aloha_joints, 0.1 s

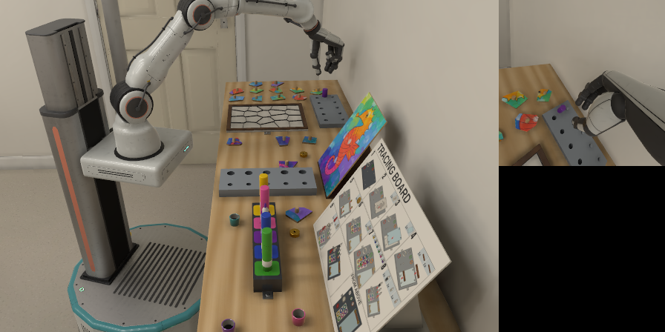R joints -45 38 63 -11 46 -13, 608 589 156, 2 2 -100, 69 72 3, 29, tips 21 41 177, 33 91 178, 9 92 178, -14 58 94, -30 56 85. Torso joints 435. Base. Camera 824 -1187 766, -25 82 -52, 96 28 -2
[-0.790, 0.670, 1.103, -0.189, 0.802, -0.234, 0.21, 0.021, 0.041, 0.177, 0.033, 0.091, 0.178, 0.009, 0.092, 0.178, -0.014, 0.058, 0.094, -0.030, 0.056, 0.085, 0.435, 0.000, 0.000, 0.000]

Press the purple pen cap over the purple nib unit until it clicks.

[-0.822, 0.778, 1.032, -0.197, 0.738, -0.175, 0.21, 0.021, 0.041, 0.177, 0.034, 0.092, 0.178, 0.009, 0.092, 0.178, -0.014, 0.058, 0.094, -0.031, 0.056, 0.085, 0.435, 0.000, 0.000, 0.000]
